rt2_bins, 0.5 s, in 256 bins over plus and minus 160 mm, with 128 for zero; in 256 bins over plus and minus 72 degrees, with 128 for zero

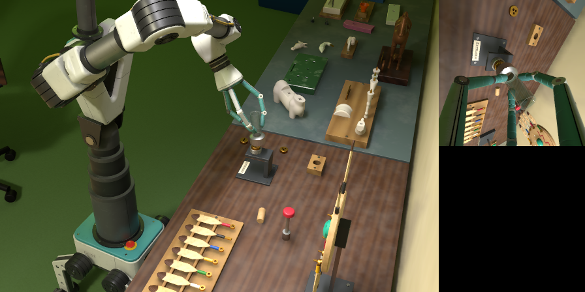R 498 108 170, 60 -10 -80, 78 -14 61, 25, tips 0 -16 197, 16 11 199, -19 10 199. Base. Camera 975 -1086 1088, -35 71 -61, 89 45 0

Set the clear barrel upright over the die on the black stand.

0 128 128 126 128 133 128 240 128 127 128 128 128 128 128 128 128 128 128 128
